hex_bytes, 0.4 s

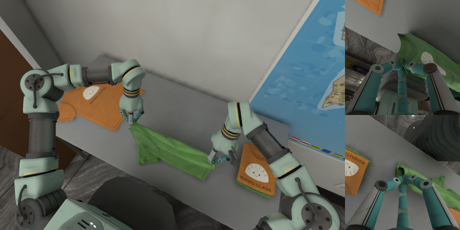R 185 664 221, -12 96 -26, -90 0 43, 2, tips 0 -5 147, 8 6 147, -10 7 147. L -157 665 383, -13 96 -26, 81 25 53, 0, tips 0 11 144, 6 -5 142, -5 -4 142. Base. Camera 888, 2 85 53, 100 -3 0

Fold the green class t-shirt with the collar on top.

58B8078D9804878808CCB80080080080080080080080080093AA238DB85A7C6805F10800800800800800800800800800800800800
